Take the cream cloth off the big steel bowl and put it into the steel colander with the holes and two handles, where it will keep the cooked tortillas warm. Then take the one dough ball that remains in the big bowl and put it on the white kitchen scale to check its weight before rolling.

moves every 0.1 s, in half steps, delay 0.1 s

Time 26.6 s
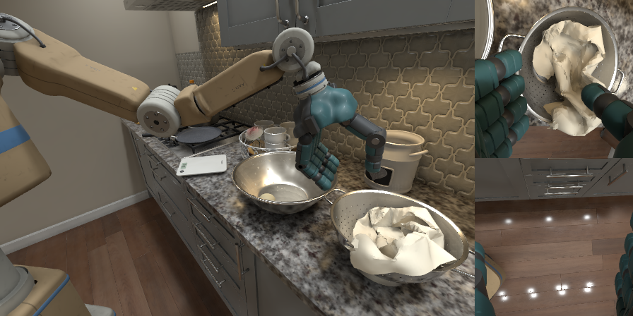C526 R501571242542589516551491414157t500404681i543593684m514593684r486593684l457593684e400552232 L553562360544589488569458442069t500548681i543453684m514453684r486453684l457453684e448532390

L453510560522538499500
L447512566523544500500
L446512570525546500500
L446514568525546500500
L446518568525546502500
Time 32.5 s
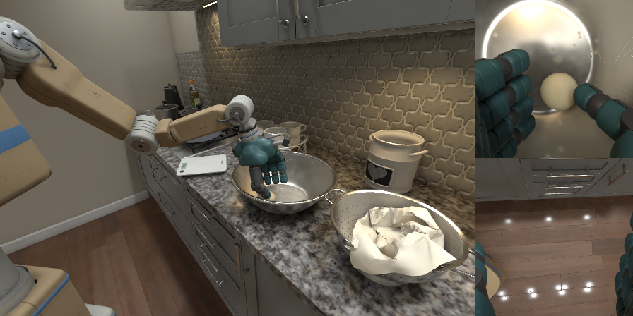C526 R501571242542590516551491414157t500404681i543593684m514593684r486593684l457593684e400552232 L517595408532595499464511407042t500535680i543467684m514467684r486467684l457467684e418555426

L490410518500494489500t500495500i500505500m500505500r500505500l500505500
L490432516499494491500t500495500i500505500m500505500r500505500l500505500
L495466509t500495500i500505500m500505500r500505500l500505500
L497492501t500495500i500505500m500505500r500505500l500505500
Lt500495500i500505500m500505500r500505500l500505500
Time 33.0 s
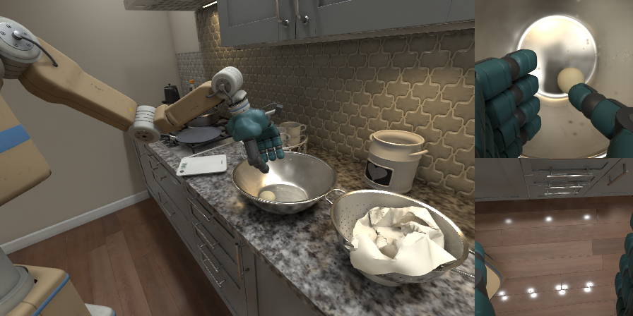C526 R501571242542590515551491414157t500404681i543593684m514593684r486593684l457593684e400552232 L516581411538593500469513406030t500529680i543473683m514473683r486473683l457473683e417551433

Lt500495500i500505500m500505500r500505500l500505500
Lt500495500i500505500m500505500r500505500l500505500
Lt500495500i500505500m500505500r500505500l500505500
Lt500495500i500505500m500505500r500505500l500505500
Lt500495500i500505500m500505500r500505500l500505500
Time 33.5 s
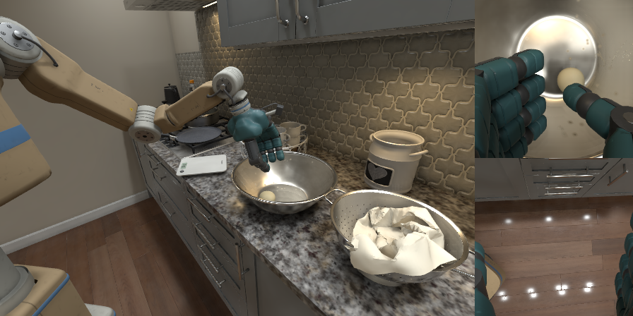C526 R501571242542590515551491414157t500404681i543593684m514593684r486593684l457593684e400552232 L516582411537593500469513406016t500523680i543481683m514481683r486481683l457481683e417551433

Lt500495500i500505500m500505500r500505500l500505500
Lt500495500i500505500m500505500r500505500l500505500
Lt500495500i500505500m500505500r500505500l500505500
Lt500495500i500505500m500505500r500505500l500505500
Lt500495500i500505500m500505500r500505500l500505500
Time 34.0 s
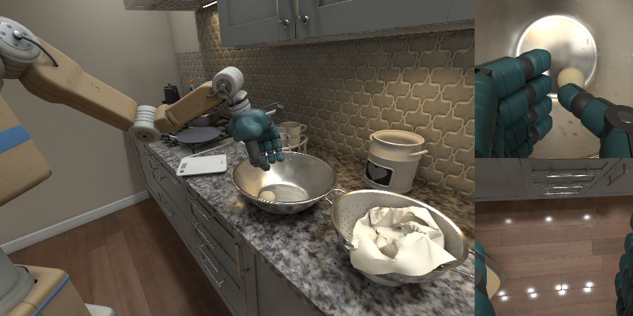C526 R501571242542590515551491414157t500404681i543593684m514593684r486593684l457593684e400552232 L516582411537593500469513406001t500516680i543489683m514489683r486489683l457489683e417551433

Lt500503500i500495500m500495500r500495500l500495500
L497502497499500502500t500506500i500492500m500492500r500492500l500492500
L497508497501502504500t500502500i500497500m500497500r500497500l500497500
L497510497501502504500t500505500i500495500m500495500r500495500l500495500
L499512496501502504500t500503500i500497500m500497500r500497500l500497500
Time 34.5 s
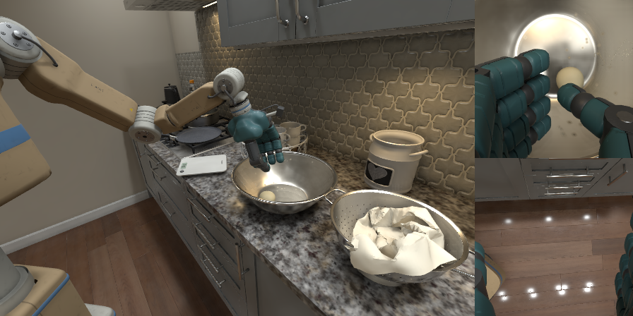C526 R501571242542590515551491414157t500404681i543593684m514593684r486593684l457593684e400552232 L516584410535594500468512406008t500518680i543485684m514485684r486485684l457485684e418551432

L499514496500502506500t500508500i500492500m500492500r500492500l500492500
L498514495502504507500t500503500i500498500m500498500r500498500l500498500
L498514495502504507500t500507500i500494500m500494500r500494500l500494500
L498516495502502507500t500503500i500498500m500498500r500498500l500498500
L498518495500502506500t500508500i500493500m500493500r500493500l500493500
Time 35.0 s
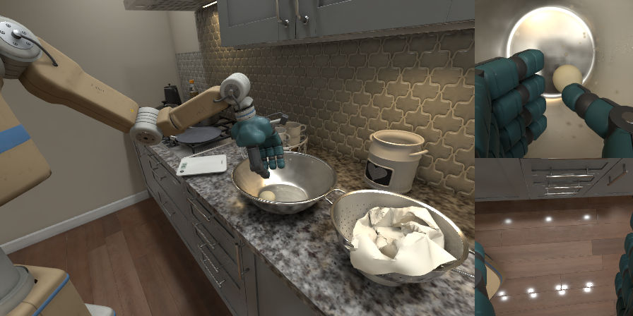C526 R501571242542590515551491414157t500404681i543593684m514593684r486593684l457593684e400552232 L516588410529596500464511407021t500525680i543478684m514478684r486478684l457478684e420551428

L498518495500504506500t500503500i500498500m500498500r500498500l500498500
L499518497502504507500t500507500i500494500m500494500r500494500l500494500
L499518496501504509500t500502500i500498500m500498500r500498500l500498500
L498518495501504509500t500507500i500493500m500493500r500493500l500493500
L498518495502502507500t500502500i500498500m500498500r500498500l500498500
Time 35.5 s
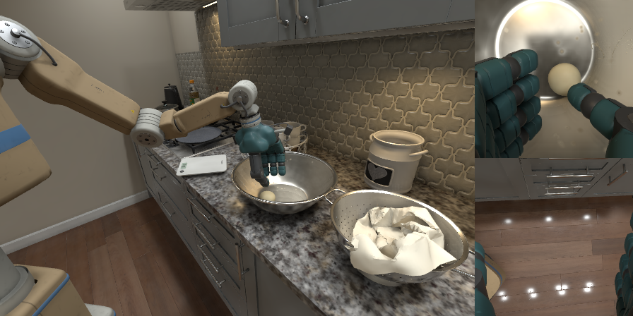C526 R501571242542590515551491414157t500404681i543593684m514593684r486593684l457593684e400552232 L517595409522598499461508408033t500531681i543472684m514472684r486472684l457472684e423551424

L498518495502502507500t500507500i500494500m500494500r500494500l500494500
L498520495499502508500t500502500i500499500m500499500r500499500l500499500
L497520497500504506500t500507500i500494500m500494500r500494500l500494500
L497518497501502504500t500502500i500499500m500499500r500499500l500499500
L499516497t500507500i500494500m500494500r500494500l500494500
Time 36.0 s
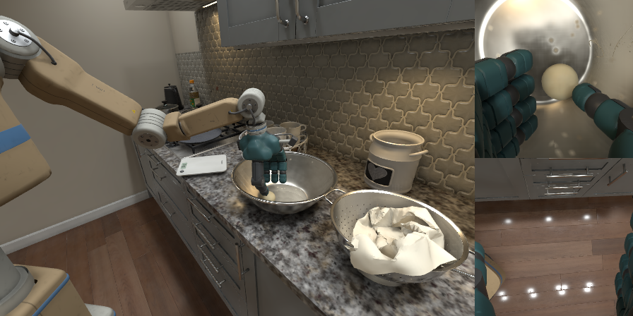C526 R501571242542590515551491414157t500404681i543593684m514593684r486593684l457593684e400552232 L517602408514599499458506410046t500537681i543465684m514465684r486465684l457465684e426551420

L498516499t500502500i500499500m500499500r500499500l500499500
L496516499t500507500i500494500m500494500r500494500l500494500
L496516499t500508500i500493500m500493500r500493500l500493500
L496514499
L496514499
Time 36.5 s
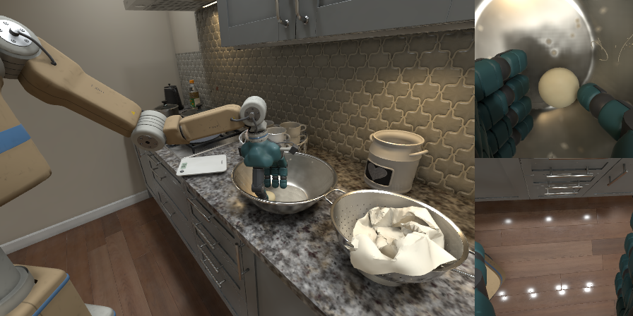C526 R501571242542590515551491414157t500404681i543593684m514593684r486593684l457593684e400552232 L517607408514599499458506410059t500543681i543459684m514459684r486459684l457459684e425552419

L496512499
L498508499
L496506501
Lt500503500
L496504501502502501500t500504500
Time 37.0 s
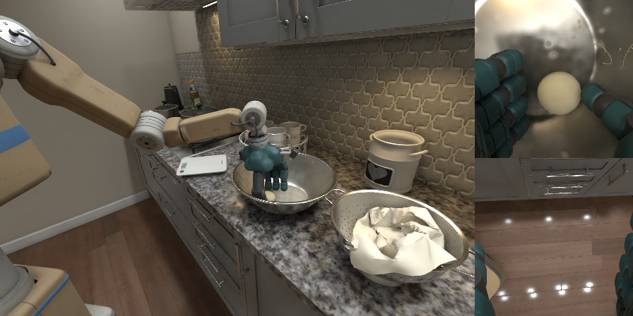C526 R501571242542589515551491414157t500404681i543593684m514593684r486593684l457593684e400552232 L517609408514599499458505409062t500545680i543457684m514457684r486457684l457457684e425553418

hold
Lt500505500
Lt500501501i500501500m500501500r500501500l500501500
L495502502t500497500i500502500m500502500r500502500l500502500
L496502505
L497502508t500497500
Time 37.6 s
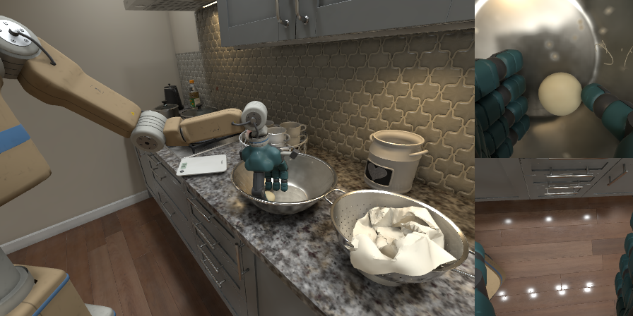C526 R501571242542590516551491414157t500404681i543593684m514593684r486593684l457593684e400552232 L517610408514599499457505410060t500544680i543458684m514458684r486458684l457458684e425552418

L499500508i500502500m500502500r500502500l500502500
L499500508t500497500
Li500502500m500502500r500502500l500502500
L498502506t500497500
L498502506t500497500i500502500m500502500r500502500l500502500
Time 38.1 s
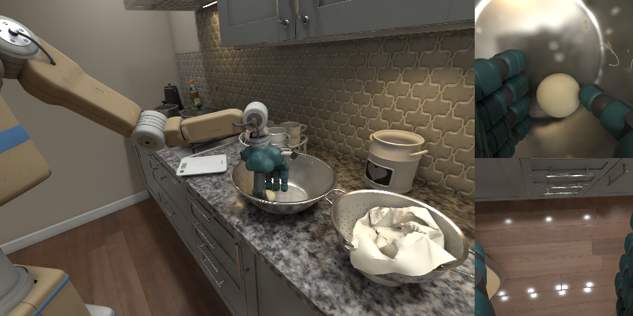C526 R501571242542589516551491414157t500404681i543593684m514593684r486593684l457593684e400552232 L518610409514599500457506410055t500542680i543461684m514461684r486461684l457461684e426552418

hold
Lt500497500
Li500501500m500501500r500501500l500501500
Lt500497500i500502500m500502500r500502500l500502500
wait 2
Lt500498500i500502500m500502500r500502500l500502500
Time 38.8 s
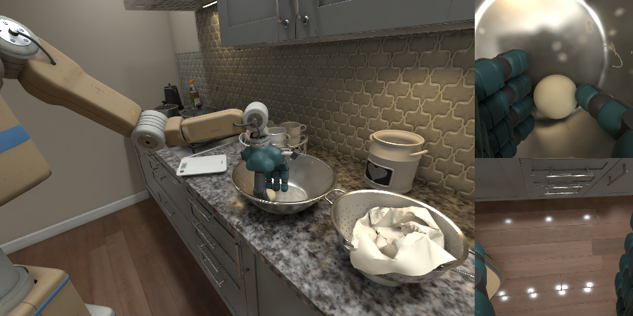C526 R501571242542589516551491414157t500404681i543593684m514593684r486593684l457593684e400552232 L518611410514599500457506410046t500537680i543465684m514465684r486465684l457465684e426552418

Lt500498500
Lt500498500
Lt500498500i500502500m500502500r500502500l500502500
Lt500498500
Lt500498500
Lt500497500i500502500m500502500r500502500l500502500
hold
hold
Li500502500m500502500r500502500l500502500
Lt500498500
hold
Lt500497500
Li500502500m500502500r500502500l500502500
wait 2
Lt500497500
Li500502500m500502500r500502500l500502500
L496494501
L495486502t500497499
L497480501i500502499m500502499r500502499l500502499
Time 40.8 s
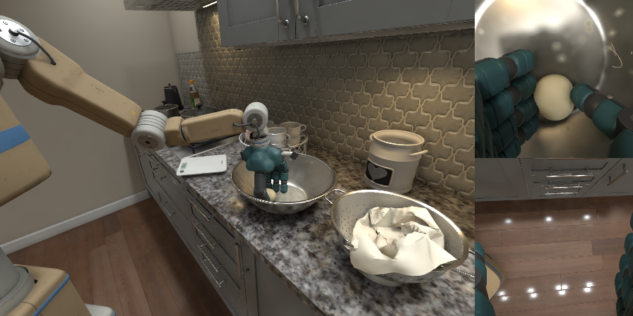C526 R501571242542590516551491414157t500404681i543593684m514593684r486593684l457593684e400552232 L518610410514599500457506410037t500533680i543470684m514470684r486470684l457470684e426552419

L498476499t500497499
L498474499
L496470501i500501500m500501500r500501500l500501500
L495460502499496496500
L494446504499494491500
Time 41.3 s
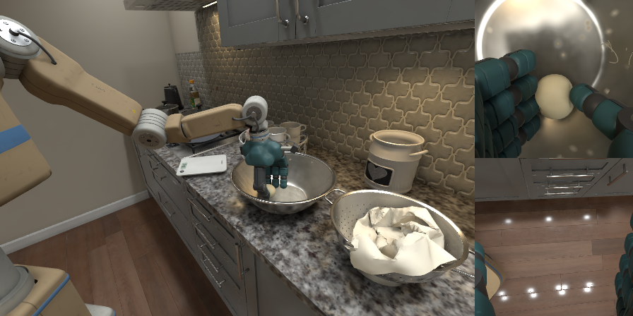C526 R501571242542590516551491414157t500404681i543593684m514593684r486593684l457593684e400552232 L518603410515599500458506409035t500532680i543471683m514471683r486471683l457471683e426551421

L492432510500494487500
L488420515500492483500
L483422519500490483500
L483430519498492487500
L486446516499494491500
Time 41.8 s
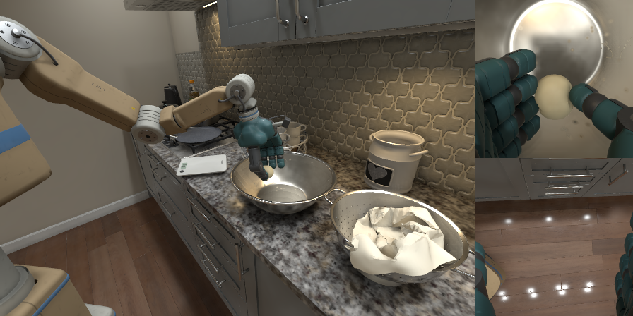C526 R501571242542590516551491414157t500404681i543593684m514593684r486593684l457593684e400552232 L515586414528596501466511407035t500532680i543471683m514471683r486471683l457471683e420549433

L492462512498496493500
L494478504499498496500
hold
hold
L496494501
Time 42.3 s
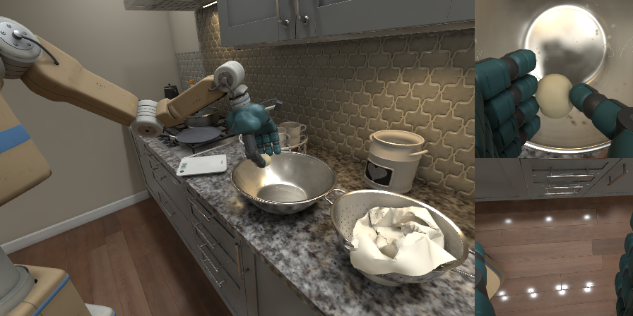C526 R501571242542590516551491414157t500404681i543593684m514593684r486593684l457593684e400552232 L514579416533595501468512406035t500532680i543471683m514471683r486471683l457471683e418547437

L487494506501498498500
L474492514501496496500
L455492526499494496500
L441492536500492494500
L428492549501488492500
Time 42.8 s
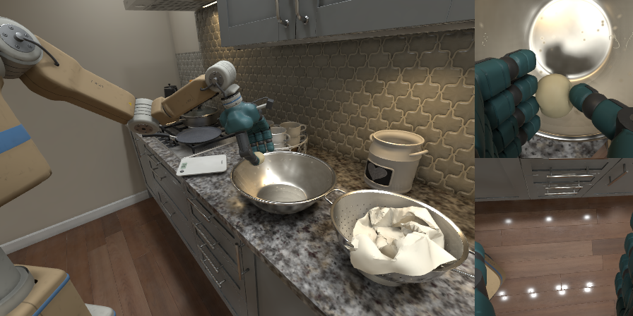C526 R501571242542590516551491414157t500404681i543593684m514593684r486593684l457593684e400552232 L504578423537593504474514404035t500531680i543471683m514471683r486471683l457471683e409546446

L417490554501484490500
L415492559502484494500
L417494562501482498500
L420498565500480500500
L423502568499480502500
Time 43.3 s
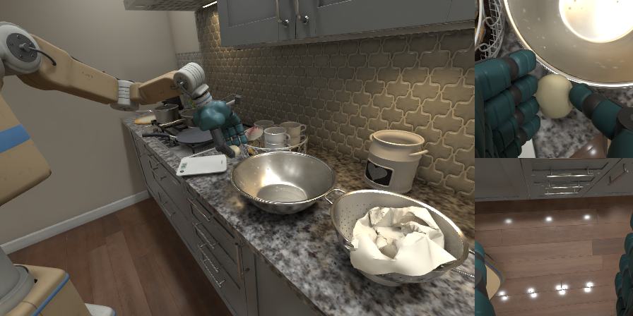C526 R501571242542590516551491414157t500404681i543593684m514593684r486593684l457593684e400551232 L482578439539591511492516402034t500531680i543471683m514471683r486471683l457471683e385525470

L427506574499480502500
L431510575501478503500
L437516577497478509500
L444520580495478515500
L448522586492478516500
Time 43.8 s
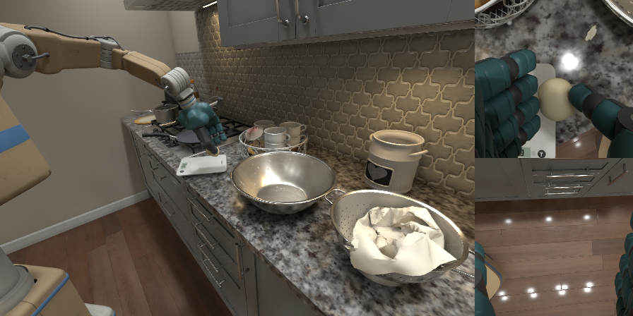C526 R501571242542589516551491414157t500404681i543593684m514593684r486593684l457593684e400551232 L466584458530594515509513401034t500531680i543471683m514471683r486471683l457471683e376488479

L449528584492478516500
L454538577492480516500t500499500i500502500m500502500r500502500l500502500
L456548565490484516500t500497501i500504500m500504500r500504500l500504500
L466552543492490510500i500504500m500504500r500504500l500504500
L479552522498494506500t500496500i500504500m500504500r500504500l500504500
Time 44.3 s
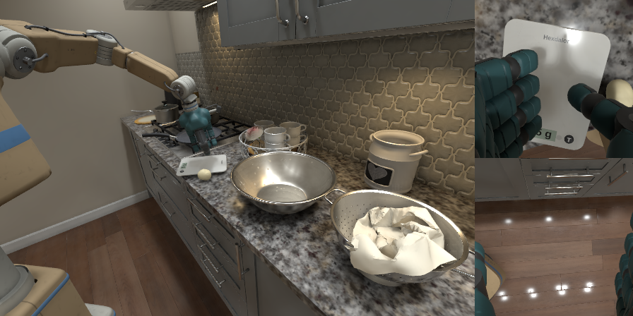C526 R501571243542589515551491414157t500404681i543593684m514593684r486593684l457593684e400551232 L456597477515598510524506403029t500529680i543474683m514474683r486474683l457474683e372494479

L489542507501496503500t500495500i500504500m500504500r500504500l500504500
L494526498t500495500i500504500m500504500r500504500l500504500
L496510499t500495500i500504500m500504500r500504500l500504500
Lt500495500i500504500m500504500r500504500l500504500
Lt500495500i500504500m500504500r500504500l500504500
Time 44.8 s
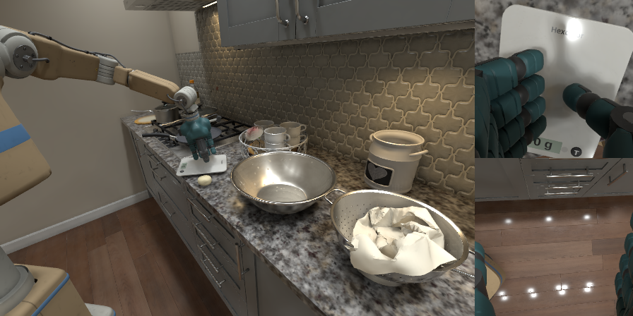C526 R501571242542590515551491414157t500404681i543593684m514593684r486593684l457593684e400551232 L455604479514599511525507404017t500523680i543480683m514480683r486480683l457480683e369507478

L496496499500500500500t500495500i500504500m500504500r500504500l500504500
Lt500495500i500504500m500504500r500504500l500504500
Lt500495500i500504500m500504500r500504500l500504500
Lt500495500i500504500m500504500r500504500l500504500
Lt500495500i500504500m500504500r500504500l500504500
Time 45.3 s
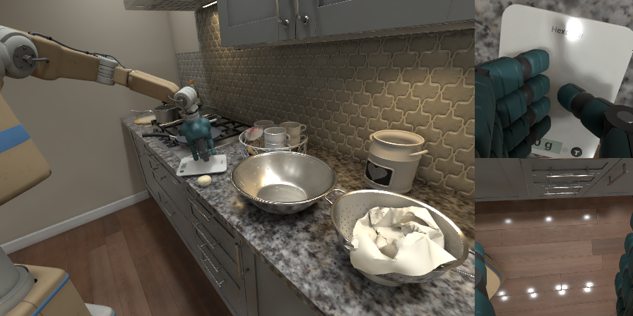C526 R501571242542590515551491414157t500404681i543593684m514593684r486593684l457593684e400551232 L455604479513599511525507403004t500516680i543486683m514486683r486486683l457486683e369507478

Lt500495500i500504500m500504500r500504500l500504500
Lt500495500i500504500m500504500r500504500l500504500
L496488494t500508500i500493500m500493500r500493500l500493500
L498478489500502500500t500515500i500486500m500486500r500486500l500486500
L497470484497506501500t500520500i500484500m500484500r500484500l500484500
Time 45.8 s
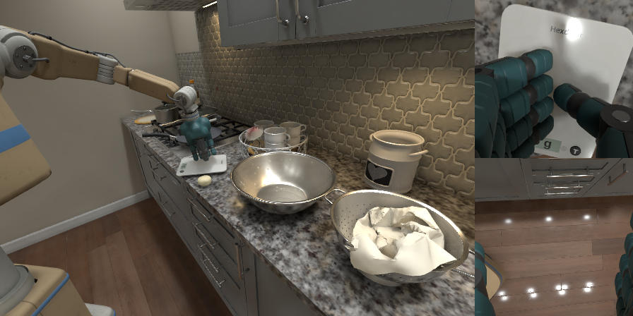C526 R501571242542590515551491414157t500404681i543593684m514593684r486593684l457593684e400551232 L455602477513599510524507403014t500521680i543480683m514480683r486480683l457480683e370504478

L497466480497506503500t500521500i500482500m500482500r500482500l500482500
L499466474497506503500t500521500i500481500m500481500r500481500l500481500
L500468470497506503500t500519500i500483500m500483500r500483500l500483500
L499472468497506503500t500513500
L500476464497506501500
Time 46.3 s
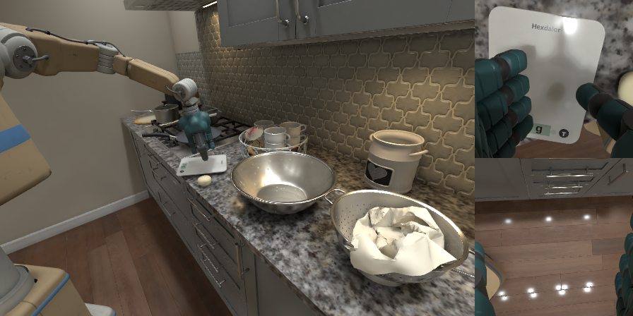C526 R501571242542590515551491414157t500404681i543593684m514593684r486593684l457593684e400551232 L456595469511599507518505402061t500544681i543457683m514457683r486457683l457457683e373496479

L501482462497506501500
L499488461497506503500
L499492460495506502500
L499492460495506502500
L499492460497506503500
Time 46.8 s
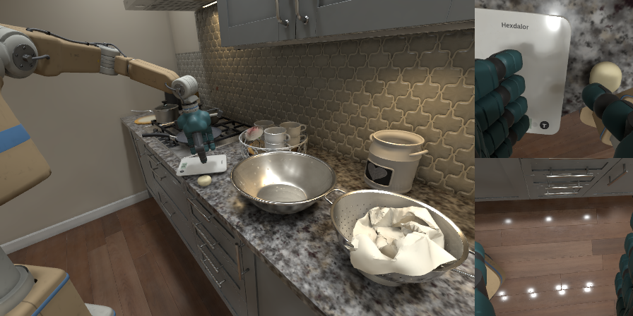C526 R501571242542590515551491414157t500404681i543593684m514593684r486593684l457593684e400551232 L456593459509600503512502401064t500547681i543456683m514456683r486456683l457456683e374500478

L499492460497506503500
L501494460497506501500
L501496460497506501500
L499500460497506503500
L499506461497506503500
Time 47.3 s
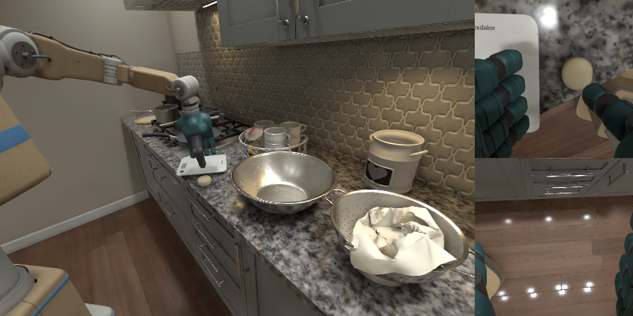C526 R501571242542590515551491414157t500404681i543593684m514593684r486593684l457593684e400551232 L458593448506600500507499400065t500547681i543456683m514456683r486456683l457456683e376511476

L499516466497506503500
L499524472
L498530480
L496534486
L496534492
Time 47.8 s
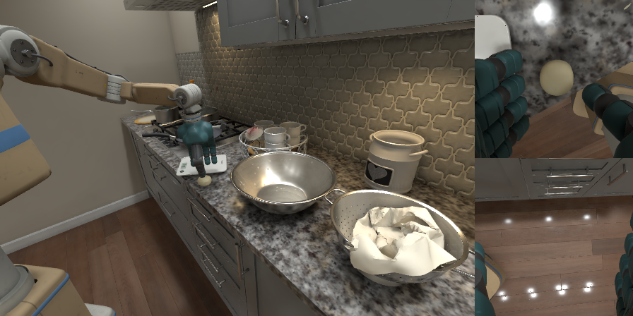C526 R501571242542590515551491414157t500404681i543593684m514593684r486593684l457593684e400551232 L458601442505600499504498400065t500547681i543456683m514456683r486456683l457456683e376528470

L495530496
L495524496
L496520499
L496518499500500500500
L497518497
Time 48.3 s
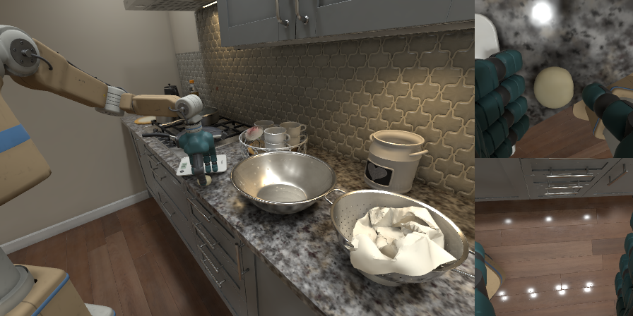C526 R501571242542590515551491414157t500404681i543593684m514593684r486593684l457593684e400551232 L458609442505600498504498400065t500547681i543456683m514456683r486456683l457456683e375536466

L497516497
L498514499
L498510499
hold
hold
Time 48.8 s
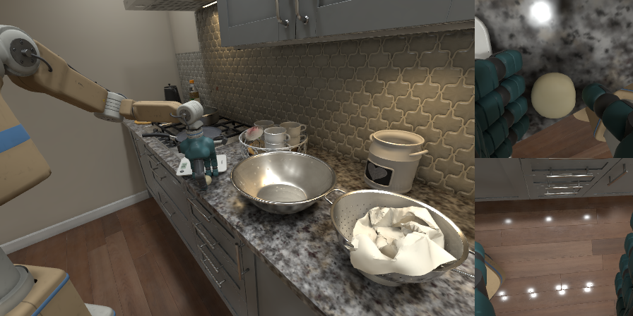C526 R501571242542590515551491414157t500404681i543593684m514593684r486593684l457593684e400551232 L458612442505600498505498400065t500547681i543456683m514456683r486456683l457456683e374540463

hold
L496496499
Lt500497500i500503500m500503500r500503500l500503500
Lt500498500i500501500m500501500r500501500l500501500
Lt500495499i500502500m500502500r500502500l500502500
Lt500499500i500501500m500501500r500501500l500501500
Lt500497499i500502500m500502500r500502500l500502500
L498496499t500498500i500502500m500502500r500502500l500502500
L497496501t500499500i500501500m500501500r500501500l500501500
Lt500496500i500501500m500501500r500501500l500501500
Lt500500501
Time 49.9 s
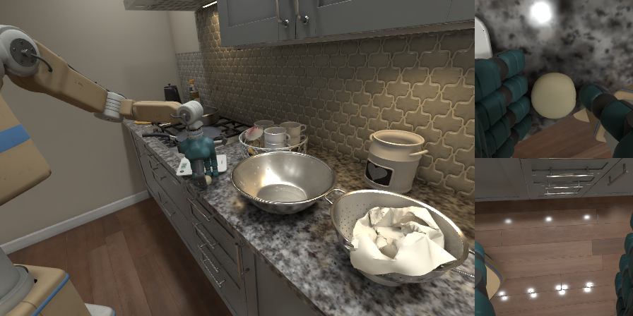C526 R501571242542590515551491414157t500404681i543593684m514593684r486593684l457593684e400551232 L458613442505600498505498400057t500542680i543459683m514459683r486459683l457459683e374540464

Lt500497500i500502500m500502500r500502500l500502500
Lt500499500
Lt500498500i500501500m500501500r500501500l500501500
Lt500496500i500501500m500501500r500501500l500501500
Lt500497500i500504500m500504500r500504500l500504500
Li500501500m500501500r500501500l500501500
Li500502500m500502500r500502500l500502500
Lt500498500
L497496501t500496499i500502500m500502500r500502500l500502500
Lt500495500i500505500m500505500r500505500l500505500
Lt500495500i500505500m500505500r500505500l500505500
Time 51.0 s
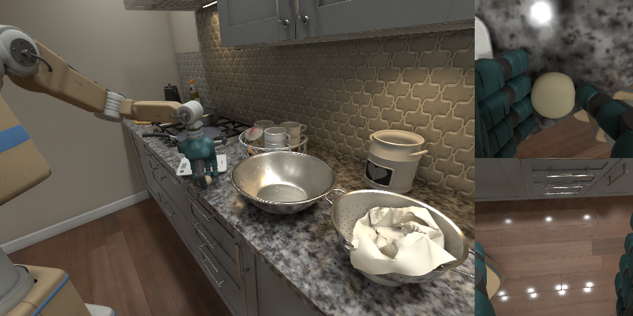C526 R501571242542590515551491414157t500404681i543593684m514593684r486593684l457593684e400551232 L458613442505600498504498400046t500537680i543465683m514465683r486465683l457465683e374540464

Li500505500m500505500r500505500l500505500
Lt500495500i500505500m500505500r500505500l500505500
Lt500495500i500505500m500505500r500505500l500505500
Lt500495500i500505500m500505500r500505500l500505500
Lt500495500i500505500m500505500r500505500l500505500
Lt500499500i500505500m500505500r500505500l500505500
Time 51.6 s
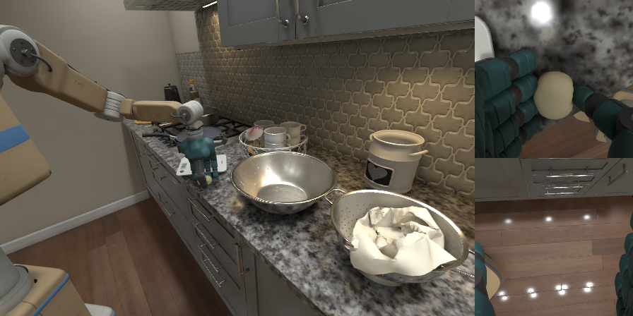C526 R501571242542590515551491414157t500404681i543593684m514593684r486593684l457593684e400551232 L458613442505600498505498400035t500533681i543472684m514472684r486472684l457472684e374540464

Li500506500m500506500r500506500l500506500
Li500506500m500506500r500506500l500506500
Li500506500m500506500r500506500l500506500
Li500507499m500507499r500507499l500507499
Li500507499m500507499r500507499l500507499
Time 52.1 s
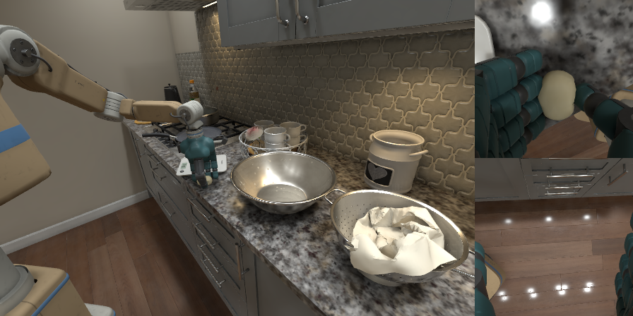C526 R501571242542590515551491414157t500404681i543593684m514593684r486593684l457593684e400551232 L458612443505600499505498400029t500535681i543479684m514479684r486479684l457479684e374540464

Li500507499m500507499r500507499l500507499
Li500506500m500506500r500506500l500506500
Li500506500m500506500r500501500l500506500
Lt500498499i500506499m500501499l500506499
Li500507499m500500499l500507499
Li500507499l500507499
Lt500498499
hold
Lt500499499
hold
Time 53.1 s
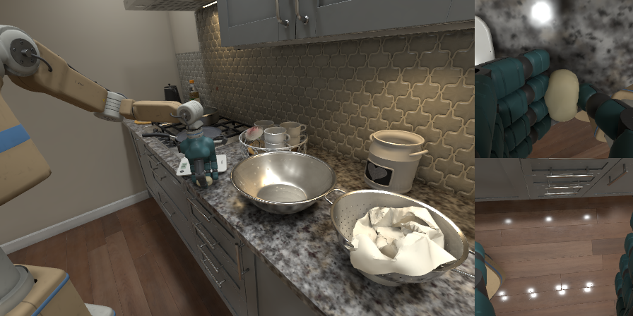C526 R501571242542590515551491414157t500404681i543593684m514593684r486593684l457593684e400551232 L458613442505600498505498400023t500535680i543487683m514487683r486487683l457487683e374540464

Li500501499m500501499r500501499l500501499
Lt500496499i500502499m500502499r500502499l500502499
Lt500494499i500503499m500503499r500503499l500503499
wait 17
L496488499
L496480499
L498474499
L498470499
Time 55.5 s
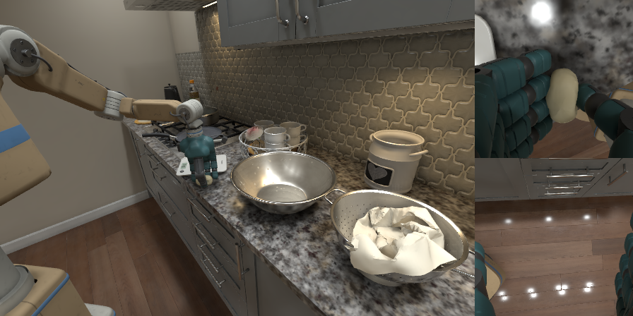C526 R501571242542590515551491414157t500404681i543593684m514593684r486593684l457593684e400551232 L458610442505600499504498400022t500535680i543487683m514487683r486487683l457487683e374537465

L497460503
L496452511
L496456530
L495466549
L493478561
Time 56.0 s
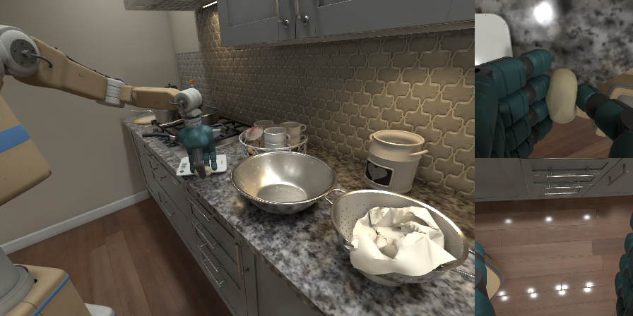C526 R501571242542590516551491414157t500404681i543593684m514593684r486593684l457593684e400551232 L457600449505600499504498400022t500535680i543487683m514487683r486487683l457487683e375522473

L492488565
L492494565
L492494565
L492494565
L492494565
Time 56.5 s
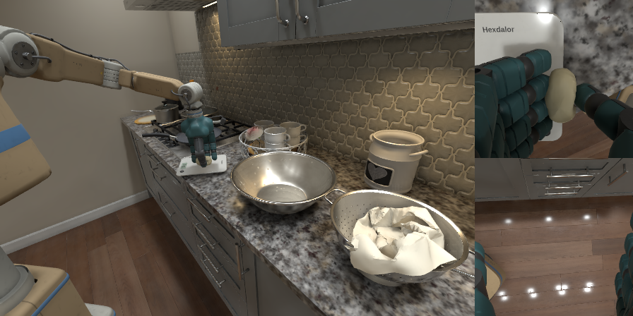C526 R501571242542590515551491414157t500404681i543593684m514593684r486593684l457593684e400551232 L456599465505600498504498400022t500535680i543487683m514487683r486487683l457487683e374509477

L490496564
L491500561
L490514545
L492526529
L495526513
